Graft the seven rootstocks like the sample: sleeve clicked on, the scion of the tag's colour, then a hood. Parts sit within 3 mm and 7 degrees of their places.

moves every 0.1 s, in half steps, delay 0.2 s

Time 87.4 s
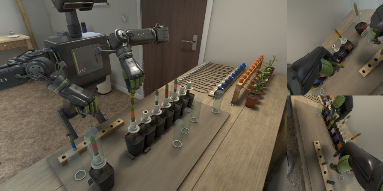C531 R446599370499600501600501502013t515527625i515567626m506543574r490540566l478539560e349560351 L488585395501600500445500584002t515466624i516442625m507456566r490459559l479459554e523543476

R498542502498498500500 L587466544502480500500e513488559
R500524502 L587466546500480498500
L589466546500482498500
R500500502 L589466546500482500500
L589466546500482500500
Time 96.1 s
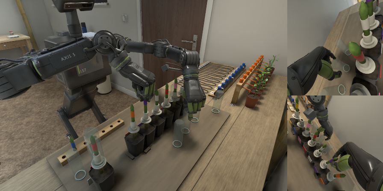C531 R500578367504600500598497479002t516535624i516559626m506545566r490541560l479540554e403549351 L544605381502600500496500600030t515484625i515422626m507457574r490459566l479461559e525564478

R498508502
R498508502
R498508502
R498508500
Rt500507498
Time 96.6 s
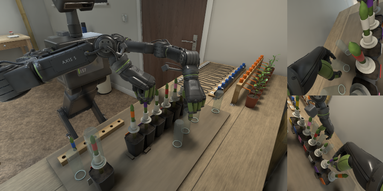C531 R500581367504600500598497479002t516535624i516559626m506545566r490541560l479540554e403550351 L544605381502600500496500600030t515484625i515422626m507457574r490459566l479461559e525564478

hold
R498498502
hold
Rt500504499i501495499 Lt500495500i500506500
R498496502t500501500i500499500
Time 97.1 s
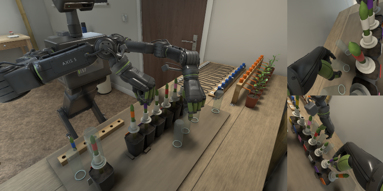C531 R500582367504600500598497479002t515535624i516559626m506545566r490541560l479540554e403551351 L544605381502600500496500600030t515484625i515422626m507457574r490459566l479461559e525564478

R498490502t500498500i500501500 L496500501t500495500i500506500
R498478500t500496500i499504500 Lt500495500i500506500
R498462500t500494499i499507499m500500501r500500501l500500501 Lt500495500i500506500
R494442501500498500500t500493499i499507499m500500502r500499503l500499502e503472506 Li500506500
R484434500500496500500t500496500m500501503r500499505l500499504e495466505 Lt500497499i501505499m500500499r500500499
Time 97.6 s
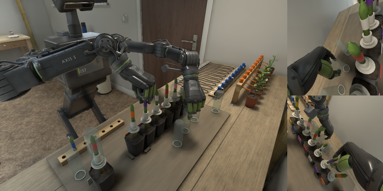C531 R500579367503600500598497478006t515532625i515561626m506545566r490541560l479540554e403550351 L544605380502600500496500600020t515479625i515429626m507457574r490459566l479461559e525564478

R459450496500496500500i500502500m500500502l501499504 Lt500494498i501506498m500500497r500500497l500500498
R434478489500494502500m500500502
R413506484500492502500m500500502r500500502 Lt501491499i501508499m500500497r500500497l501500497
R400528482500490502500i500499500l500500501 Lm500500497r500500497
R396540481500490502500m500500502 Lm500500497l501499498
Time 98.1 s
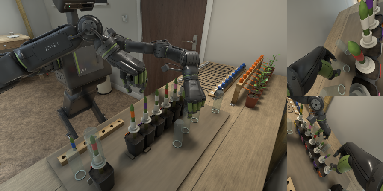C531 R490568365503600500598497483014t515527624i515567625m507545569r490540565l479539559e397545350 L544605381502600500496500600019t515478624i515431625m507457572r490459564l479461558e525564478

R398544482500490502500 L498490502m500500497r500500497l500499498
R401546484500490502500m500500502e395528503 L498472502
R403548486498490502500 L500446502
R403548486498490502500 L498418502500498500500m500499499r500499499l500499499
R405548485501490504500m499499501 L499398504
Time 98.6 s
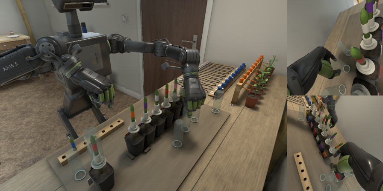C531 R462580360502600501600498492014t515527624i515566625m507545572r490540566l479539559e369553347 L544602380502600500496500600019t515478625i515431626m507456568r490459560l479460554e525563478

R407554483501490504500 L498390502500498500500
R413562484500490502500m500499501 L498390502500496500500
R423572487500492502500m500499501 L499390504e479436481
R440578492500494502500 L495390507500496500500
R465576497500494502500 L491390509500494500500
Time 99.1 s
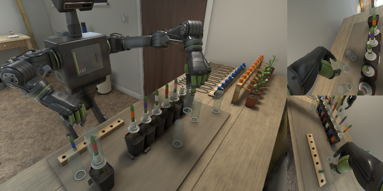C531 R440594355500600500600500500013t515527624i515566625m506544573r490540566l479539559e341560355 L544577380502600500493500600019t515478625i515431626m507456567r490459559l478459554e523550474

R488568500 L484394512500492500500
R498550500 L472402518500490500500
R500528502 L459418524500488500500
R501510504 L442442535500484500500e503466536
L433472542500482500500e515478550
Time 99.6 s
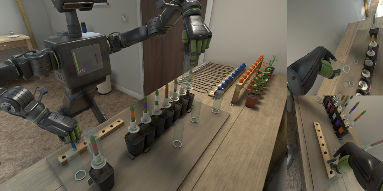C531 R431614353499600501600501505013t515527624i515566625m506543574r490540566l479539559e333562360 L539546383502600500485500599019t515478625i515431626m507456567r490459559l478459554e517534471

L439504539500482500500
L452524529500486500500
L472534516502492502500
L489530508502496502500
hold
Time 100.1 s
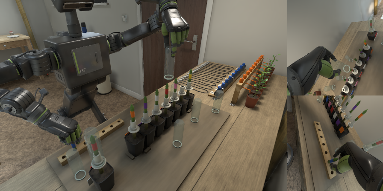C531 R431615354499600501600501504013t515527624i515566625m506543574r490540566l479539559e333562360 L523545391502600500471501596019t515478625i515431626m507456567r490459559l478459554e520530482

L499502504
hold
hold
hold
R500498502
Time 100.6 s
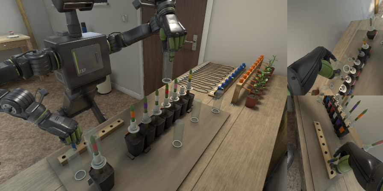C531 R431615354499600501600501504013t515527624i515566625m506543574r490540566l479539559e333562360 L523548391502600501470500595019t515478625i515431626m507456567r490459559l478459554e522532483

hold
hold
L501498504
hold
L501498504498500500500
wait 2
L500514502
L502534502
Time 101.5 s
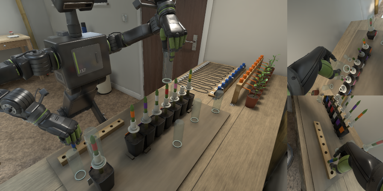C531 R431615354499600501600501504013t515527624i515566625m506543574r490540566l479539559e333562360 L523548391502600500470500595019t515478625i515431626m507456567r490459559l478459554e522532484

L502558502
L502572502
L500574502
L501568504e512528512
L499554504
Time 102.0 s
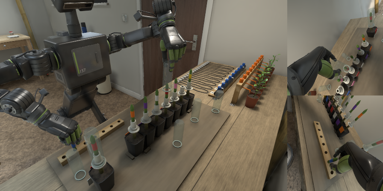C531 R431615354499600501600501504013t515527624i515566625m506543574r490540566l479539559e333562360 L523560391502600500470500596019t515478625i515431626m507456567r490459559l478459554e525538486

L499540504
L498526502
L500518502
L501512504
L501508504
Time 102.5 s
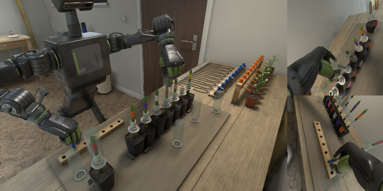C531 R431615354499600501600501504013t515527624i515566625m506543574r490540566l479539559e333562360 L523573391502600500471500596019t515478625i515431626m507456567r490459559l478459554e527545488

hold
L500500502
hold
hold
Rt500505500i500496500 L501498504t501494499i500506498
R500500502 L501494504t500498500i500502500
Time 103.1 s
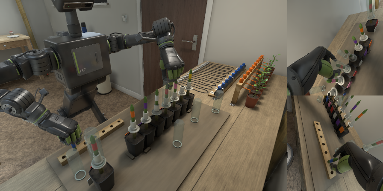C531 R431615354499600501600501504013t515527624i515566625m506543574r490540566l479539559e333562360 L523576391501600500471500596019t515478625i515431626m507456567r490459559l478459554e527546488

Rt500505500i500495500 L501482504500498500500t500501500i500499500
R501498504t500505500i501495500 L499468504t500503500i501497500
Rt500504500i501495500 L499444506t500505500i501495500
Rt500504500i501495500 L500424514t500509499i500490499m500501503r500500502l500500502
Rt500501499i500498499 L501424536500498500500t500504500i500493500m500501505r500502503
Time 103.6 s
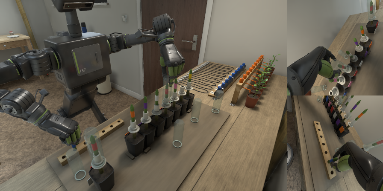C531 R431615354499600501600501504004t515533625i516560625m506543574r490540566l479539559e333562360 L523572391501600501470500595023t515480625i515429626m507456567r490459559l478459554e527544488

Rt500506498i500495498m500500498r500500498l500500499 L503434564i500497500m499500505r500502504l501502503e502472544
Rm500500497r500500497l501500497 L507450588500496500500i500501500m499500504l501502503e508482568
L508464600500496500500t500499500m500500503r500500502e508490582
Ri501495499m500500497r500500497 L509476604500496500500m500500502r500500502l500500502
R500494502m500500497r500500497l500500498 L509482606500494500500l500500502
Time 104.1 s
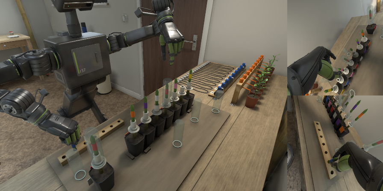C531 R431615354499600501600501504002t515534624i516559625m506543572r490540564l479539558e333562360 L524555406501600500467500594031t515485625i516422626m506456573r490461564l479461557e527537496

R500476500m500500497 L507486604r500499502
R500454502 L507490606502496502500
R509432509m500500497r499501498l500501499 L509490608502496502500
R522420515 L509492608500496500500
R544420526 L507502606500494500500
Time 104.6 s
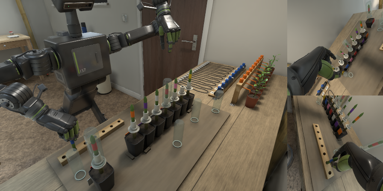C531 R431608354499600501600501504002t515534624i516559626m506543568r490540561l479539555e333561360 L526551434501600500463500593030t515484625i515422626m506456574r490460566l479461559e527539521

R564430535 L507514602
R577442543 L509532588502496500500
R583450547e592478463 L506544568
R585456546e594470468 L502546540
R585460546e600474476 L500540516500498502500
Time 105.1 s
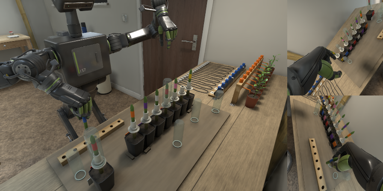C531 R447590363499600501600501504002t515534624i516559626m506544566r490541559l478540554e348560352 L528555460501600500459500591030t515484625i515422626m506456574r490460566l479461560e520548544

R585466546500500498500e601480483 L499524504
R585464546e606476493
R586460548e605468501
R584462551
R584462549t502506498m500501500r500501499l500501499
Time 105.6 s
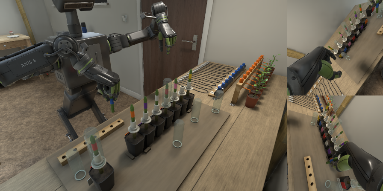C531 R471580375499600500600501504002t515534624i516559626m506544566r490541559l478540554e376553346 L528563464500600500458500591030t515484625i515422626m506456574r490460566l479461560e516553552

R585464546
R585462546
R586462548
R583462547e585466546
R583462547
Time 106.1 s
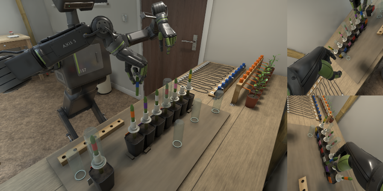C531 R495570389499600500600501504002t516535624i516559626m506544566r490542559l478541553e404545352 L528563464500600500458500591030t515484625i515422626m506456574r490460566l479461560e516552552

R583460547
R583462547
R583464547
R586468548t500505499e575474588
R586480548e569470599
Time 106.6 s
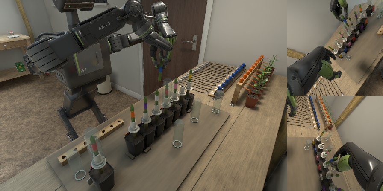C531 R519560402499600500600501504002t516535624i516559626m506544566r490542559l478541553e427536368 L528563464500600500458500591030t515484625i515422626m506456574r490460566l479461560e516552552

R583498547e562478604
R570524538e553500589
R555548528e542524565
R535568515e531538530
R517570508e517536504
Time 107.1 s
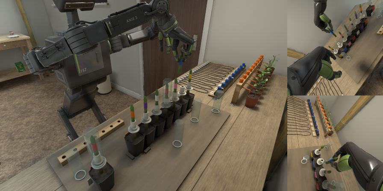C531 R540559414499600500600501504002t516535624i516559626m506544566r490542559l478541553e445531394 L528563464500600500458500591030t515484625i515422626m506456574r490460566l479461560e516552552

R504554501
R498536500
R496516501
hold
hold
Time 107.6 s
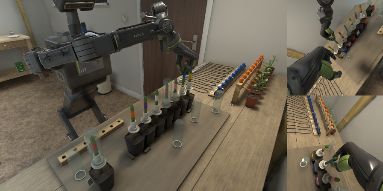C531 R546576416500600500600500504002t516535624i516559626m506544566r490542559l478541553e448539395 L528563464500600500458500591030t515484625i515422626m506456574r490460566l479461560e516552551

R496498501
hold
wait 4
R494496499 L495496497
R492496499 L493496497
hold
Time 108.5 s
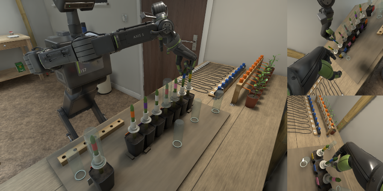C531 R546576416500600500600500504002t516535624i516559626m506544566r490542559l478541553e448540395 L528563464500600500458500591030t515484625i515422626m506456574r490460566l479461560e516552552

hold
hold
L498498500
R495498497501500494500
R493500495503500490500
hold
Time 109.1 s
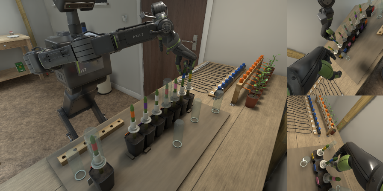C531 R545576416500600500600500504002t516535624i516559626m506544566r490542559l478541553e448539394 L528562464500600500458500591030t515484625i515422626m506456574r490460566l479461560e517552551

R496500499
R496504503
R496508503
R496508501
R496508499
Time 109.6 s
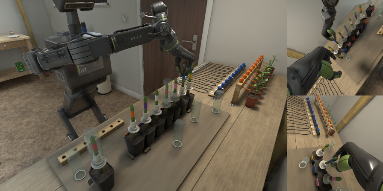C531 R545577416504600501600496504002t516535624i516559626m506544566r490542559l478541553e446540390 L528563464500600500458500591030t515484625i515422626m506456574r490460566l479461560e517552551

R496508499
R496510499
R496508501t500505499i501494498
R496508501
R496508501
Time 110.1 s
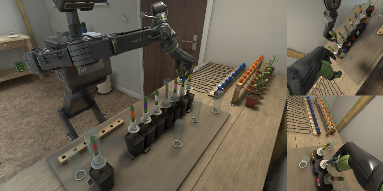C531 R545580415504600501600496504002t516535624i516559626m506544566r490542559l478541553e446542389 L528563464500600500458500591030t515484625i515422626m506456574r490460566l479461560e517552551

R496506499
R496502499
hold
hold
R498496500t500503499i500497499 L499480496500502500500
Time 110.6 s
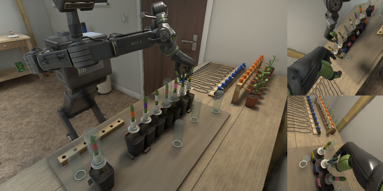C531 R545582415504600501600496504002t515534625i516558625m506544566r490542559l478541553e446543389 L528563464500600500458500591030t515484625i515422626m506456574r490460566l479461560e517552551

R498492500t500499500i500499500 L502462488500504500500
R496482501t500498500i500502500 L509462466500506498500e519478463
R496468499t500496500i500504500 L519474447500508498500e523476450
R495448495t500490500i499511500m500500502r500500502l500500501 L530494427502512500500e526480442
R492436485t500483500i499518500m500498504r500500503l500500502 L536516414500514500500
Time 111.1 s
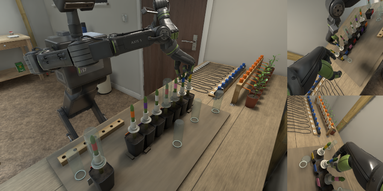C531 R545580416504600501600496504005t515532625i516559625m506545566r490542559l478541553e446542389 L530556459501600500461500592030t515484625i515422626m506456574r490460566l479461560e519549546

R486446460t500486500m500499505r500500504l501498503 L538528412500514498500
R478464432m500500505l501498503 L536536414500514498500
R473484411500498502500r500500502l501499503e477496465 L536540414498514500500
R469500399m500500503r500500502l501499502 L536540412498514500500
R469510397498500502500r500500502l500500502 L536540414500512498500
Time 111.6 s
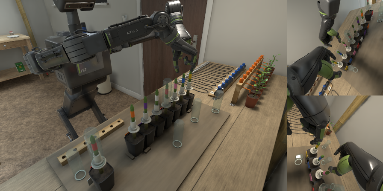C531 R542568405504600501600496504030t515516625i515578625m506544572r490542563l479539557e444537388 L541563436501600501474499596030t515484625i515422626m506456574r490460566l479461560e526547528

R469520399 L536542416500512498500
R472530403498500502500r500499501l500500501 L535544418498514498500
R472538405r500499501 L535550420498514498500e501516423
R474554415500500502500 L532558427498512498500
R477568426500500502500 L529564433498510498500
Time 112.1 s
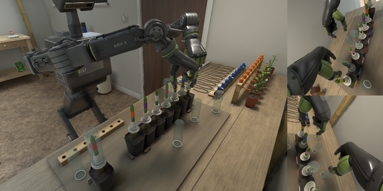C531 R535573377502600500600498505030t515515625i515578625m506543574r490541565l478539559e437541376 L552575413501600501487499599030t515484625i515422626m506456574r490460566l479461560e530550507

R483586450 L521578448500510498500
R488594473498500502500r500500501e490546485 L513584466500508498500
R493586491 L506578485
R496568501 L500564498498502500500
R496548503 L496546503
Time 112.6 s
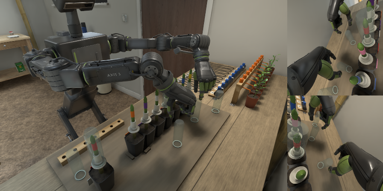C531 R531596362500600500600500505030t515515625i515578625m506543574r490540566l479539559e433553368 L559596399502600501496499600030t515484625i515422626m506456574r490460566l479461560e529558491

R496532501 L496528501
R496514501 L496512501
R496502501
hold
hold
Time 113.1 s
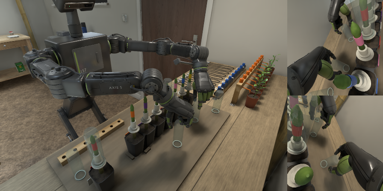C531 R531606362500600500600500505030t515515625i515578625m506543574r490541566l479539559e432559367 L559605399501600500496500600030t515484625i515422626m506456574r490460566l479461560e529564492

hold
R496498501t500505500i500495500 Lt500495500i500505500
R496500501 L498498498
Rt500505500i500495500 Lt500495500i500505500
Rt500505500i500495500 Lt500495500i500506500
Rt500504500i500495500 Lt500495500i500506500
Rt500505500i500495500 Li500506500
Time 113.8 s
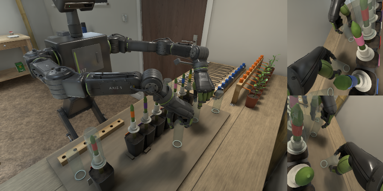C531 R531606362500600500600500505023t515520625i515573625m506543574r490541566l479539559e432559367 L559605399501600500496500600023t515480625i516427626m506456574r490460566l479461560e529564491

Rt500502499i500498499 Lt500497499i500504499
Rt500506499i500494499m500500498r500500498l500501498 Lt500494498i500507498m500500497r500500497l500500498
Rm500500497r500500497l501500497 Li500506498
Rt500506499m500500497 Lt500492499i500507499m500500497l501500497
Rt500506499i501494499m500500497r500500497l501501498 Lm500500497r500500497
R496494501m500500497r500500497l500501498 L496494501i501507499m500500497l501499498
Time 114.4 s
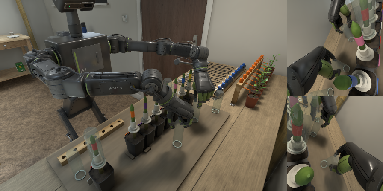C531 R531606362500600500600500505020t515522625i515570626m506543572r490541564l479539557e432559367 L559605399501600500496500600019t515478624i515431625m506456571r490460564l479461558e529564491

R496476501m500500497 L496474501e499480496
R496452501500502500500m500500497r500501497l500501498 L496450501m500500497r500499498l500499498e499472492
R496424501 L496420503500498500500e498462486
R496404501500502500500 L496400501
R496394501500504500500 L496388501500498498500r499499498l500500499
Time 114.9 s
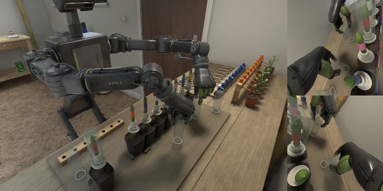C531 R531599362499600500600501504019t515523624i515570626m507543568r490541560l479541554e432557368 L559598399501600500496500600019t515478625i515430626m506456567r491459561l479460555e529561491

R494392503 L496388501500496500500
R493392505500504500500 L496388501
R491394505500504500500 L494390503502496500500
R485396508500506500500 L491390507e474434473
R480398515500508500500 L488390512500494498500
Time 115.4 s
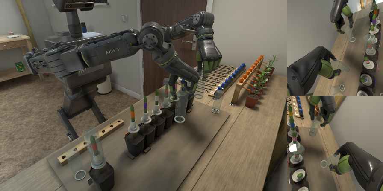C531 R531571362499600500600501501019t515523624i515570626m507543567r490541559l479541554e435543373 L559568399501600500493500600019t515478625i515430626m506456566r490458559l479460554e527547487

R468402527500510500500e484446516 L479396521500490498500
R457414537500512500500e463448493 L470408531500488500500
R444438544500516500500 L462438542500486500500
R439464551500518500500 L457468549500482500500
R442490547500518500500 L457502553502482500500
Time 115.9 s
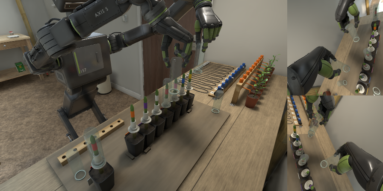C531 R526547367500600500600500493019t515523624i515570626m507543567r490541559l479541554e432528377 L556543403502600501485500599019t515478625i515430626m506456566r490458559l479460554e522532485

R449510542502514500500 L458526548500484500500
R466524527502510500500 L472536532500488502500
R484528512 L486534514500494502500
R494520503 L494520501
L496508499
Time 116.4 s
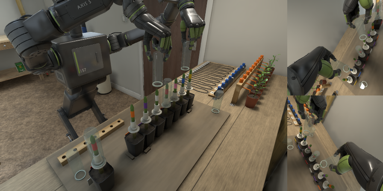C531 R512546379500600500598500478019t515523624i515570626m507543567r490541559l479541554e418524367 L545546416502600500471500596019t515478625i515430626m506456566r490458559l479460554e526535503

hold
hold
hold
hold
hold
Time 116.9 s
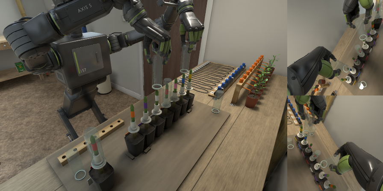C531 R512548379500600500598500479019t515523624i515570626m507543567r490541559l479541554e418525366 L545548416501600501470500596019t515478625i515430626m506456566r490458559l479460554e527536504

hold
hold
R496514501e498502498 L496514501e501502504
R496534501 L496532499
R496558501 L498554498
R498574498500502500500 L498572498
